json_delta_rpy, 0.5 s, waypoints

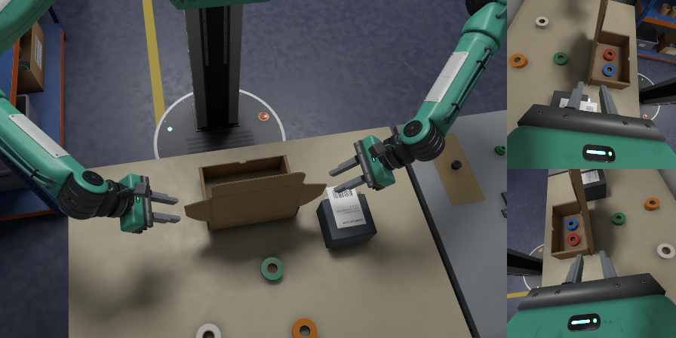R 574 -190 973, 0 71 -70, 100 0 -1, 32. L 567 193 977, 0 -70 -71, -100 0 0, 32. Base. Camera 933 -131 1860, -43 14 -89, 19 98 6

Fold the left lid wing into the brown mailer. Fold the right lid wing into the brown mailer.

{"right": {"position": {"x": -4.2, "y": 43.9, "z": -41.6}}, "left": {"position": {"x": 1.9, "y": -43.1, "z": -42.3}, "rotation": {"roll": 0.0, "pitch": 0.1, "yaw": 0.0}}, "base": {"forward": -0.1, "left": 0.2, "turn_left": 0.0}}
